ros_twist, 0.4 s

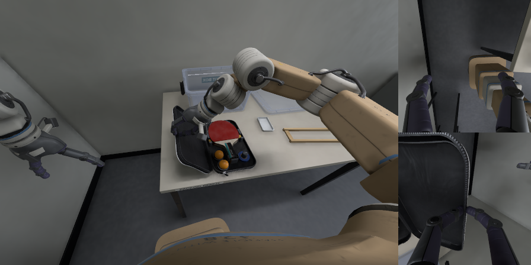R 432 -29 957, 26 58 -77, 6 79 61, 0, tips 0 -8 147, 0 10 147. L 380 301 947, 0 0 -100, 0 -100 0, 126, tips 0 75 146, 0 -74 147. Base. Head -15 48. Camera 103 -19 1320, 64 -17 -74, -26 -97 0

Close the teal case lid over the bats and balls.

right_twist: {linear: {x: -0.015, y: -0.194, z: 0.093}, angular: {x: 0.52, y: -0.04, z: 0.01}}
right_gripper: {position: 0.000}
right_thumb: {thumb_x: 0.000, thumb_y: 0.000, thumb_z: 0.000}
right_index: {index_x: 0.000, index_y: 0.000, index_z: 0.000}
left_twist: {linear: {x: -0.001, y: -0.002, z: 0.001}, angular: {x: 0.00, y: 0.00, z: 0.00}}
left_gripper: {position: 0.126}
left_thumb: {thumb_x: 0.000, thumb_y: 0.000, thumb_z: 0.000}
left_index: {index_x: 0.000, index_y: 0.000, index_z: 0.000}
cmd_vel: {linear: {x: 0.000, y: 0.000}, angular: {z: 0.000}}
head: {pan: 0.00, tilt: 0.00}
